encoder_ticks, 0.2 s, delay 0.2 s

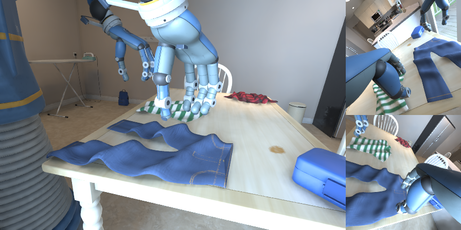R joints 143 29 -40 111 -95 38 41, 518 -636 193, 0 1 -100, 96 26 1, 66, tips 27 26 198, 37 117 200, 7 118 200, -22 118 194. L joints 122 -5 52 108 52 35 -82, 557 -209 218, 9 -2 -100, -73 68 -8, 64, tips 27 -27 198, 37 -116 200, 7 -118 200, -22 -118 194. Torso joints 304. Camera 257 -1018 325, 50 80 -32, 85 -52 5
3679,2378,1589,3307,968,2482,2514,66,27,26,198,37,117,200,7,118,200,-22,118,194,3436,1995,2637,3277,2638,2442,1120,64,27,-27,198,37,-116,200,7,-118,200,-22,-118,194,304

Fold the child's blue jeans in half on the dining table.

3629,2392,1601,3224,893,2532,2551,46,27,35,197,37,107,199,7,109,200,-22,110,194,3409,1979,2659,3297,2536,2367,1044,45,27,-36,197,37,-106,199,7,-109,200,-22,-110,194,303
